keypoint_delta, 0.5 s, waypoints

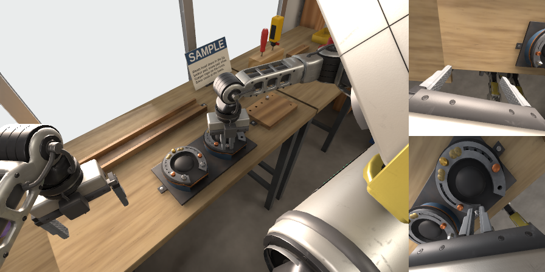R 41 513 456, 0 100 1, 99 0 11, 13. L -248 415 193, 0 100 0, 85 0 53, 110. Base. Camera 582, -4 72 70, 100 6 0

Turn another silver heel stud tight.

R500500500514500511486500490 L500500500 B500500500
